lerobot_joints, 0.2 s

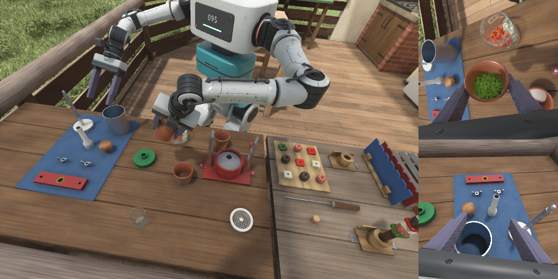R joints 61 50 -64 110 -133 62 39, 599 -175 183, 66 24 -71, 34 -94 0, 87. L joints 85 48 -86 90 109 -71 71, 513 147 184, 2 -49 -87, -54 73 -42, 70. Torso joints 379. Base. Camera 764 568 670, -51 -44 -74, -70 71 6
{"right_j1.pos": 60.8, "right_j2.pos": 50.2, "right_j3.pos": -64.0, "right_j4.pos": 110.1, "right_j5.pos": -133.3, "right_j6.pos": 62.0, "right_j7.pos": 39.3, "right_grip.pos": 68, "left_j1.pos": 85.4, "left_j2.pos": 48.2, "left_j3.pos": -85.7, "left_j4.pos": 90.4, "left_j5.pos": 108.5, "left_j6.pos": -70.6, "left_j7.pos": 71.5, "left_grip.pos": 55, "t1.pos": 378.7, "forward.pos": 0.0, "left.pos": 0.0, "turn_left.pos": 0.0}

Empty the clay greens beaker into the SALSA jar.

{"right_j1.pos": 60.5, "right_j2.pos": 50.2, "right_j3.pos": -64.1, "right_j4.pos": 110.1, "right_j5.pos": -133.5, "right_j6.pos": 61.8, "right_j7.pos": 39.3, "right_grip.pos": 68, "left_j1.pos": 86.0, "left_j2.pos": 41.3, "left_j3.pos": -87.0, "left_j4.pos": 93.2, "left_j5.pos": 103.7, "left_j6.pos": -71.0, "left_j7.pos": 68.5, "left_grip.pos": 43, "t1.pos": 380.4, "forward.pos": 0.0, "left.pos": 0.0, "turn_left.pos": 0.0}
